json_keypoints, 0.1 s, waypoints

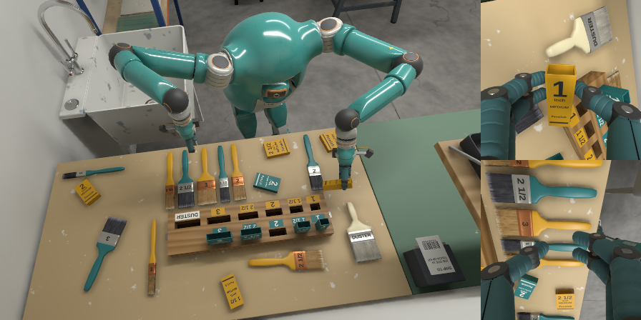R 281 -419 180, 0 -1 -100, -99 16 0, 28, tips 0 -24 145, 12 22 146, -12 22 147. L 607 33 117, 53 -9 -84, 65 -59 48, 28, tips 0 23 145, 12 -23 146, -12 -23 147. Base. Camera 842 -411 1010, -46 14 -88, 37 93 -5
{"right": {"points": [281.1, -417.2, 300.1, 304.9, -422.7, 180.2, 257.2, -415.0, 180.1], "thumb": [0.0, -23.6, 145.2], "index": [11.5, 22.0, 146.5], "middle": [-11.5, 21.8, 146.6]}, "left": {"points": [542.7, 43.9, 217.4, 622.4, 18.3, 128.1, 591.0, 47.1, 105.0], "thumb": [0.0, 22.6, 145.0], "index": [11.5, -23.1, 146.3], "middle": [-11.5, -22.8, 146.6]}, "base": [0.0, 0.0, 0.000]}

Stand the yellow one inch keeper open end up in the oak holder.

{"right": {"points": [281.4, -418.0, 300.0, 305.0, -423.4, 180.1, 257.9, -415.7, 180.0], "thumb": [0.0, -23.9, 145.2], "index": [11.5, 22.5, 146.5], "middle": [-11.5, 22.1, 146.1]}, "left": {"points": [524.8, -13.2, 214.1, 621.4, -34.9, 144.2, 612.8, -5.0, 131.1], "thumb": [0.0, 17.4, 143.4], "index": [11.5, -18.9, 145.3], "middle": [-11.5, -19.3, 145.9]}, "base": [-0.1, 0.2, 0.000]}
